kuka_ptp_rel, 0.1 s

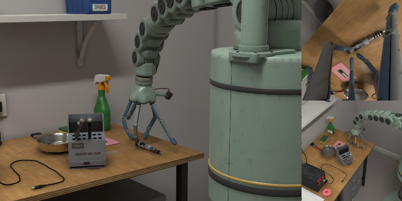R joints 1 33 7 4 5 19 -106, 670 -118 36, 14 0 -99, 1 100 0, 32, tips 0 -22 192, 136 -44 168, 13 18 191, -13 18 191, -137 -45 167. Torso joints 257. Camera -700 899 494, 77 -60 -19, -62 -79 0

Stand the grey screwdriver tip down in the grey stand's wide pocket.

PTP_REL {A1 0.10, A2 0.54, A3 -0.11, A4 -0.56, A5 0.26, A6 0.23, A7 0.46}
GRIP(32.8)
